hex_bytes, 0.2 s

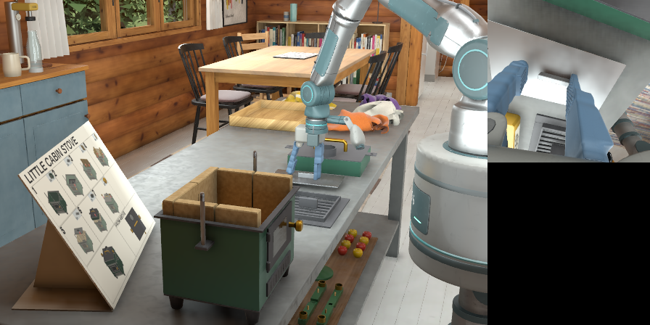R 211 565 1745, 0 100 0, 94 0 -35, 65. Base. Camera 590, 0 29 96, 100 0 0

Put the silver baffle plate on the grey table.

80781D78B80080080045B800800800
